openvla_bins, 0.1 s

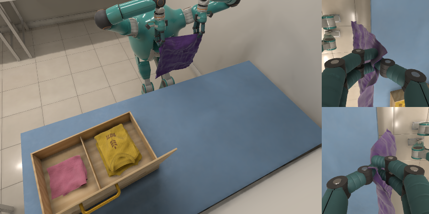R -1 -376 1105, 4 71 70, -39 -64 66, 0, tips 0 0 141, 12 2 143, -12 4 145. L 238 -454 1176, -1 73 69, 39 63 -67, 0, tips 0 3 142, 12 -4 143, -12 -5 144. Base. Camera 1030, 5 -57 -82

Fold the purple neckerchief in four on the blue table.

128 128 128 128 128 128 0 128 128 128 128 128 128 128 128 128 128 128 128 128 128 128 0 128 128 128 128 128 128 128 128 128 129 128 128
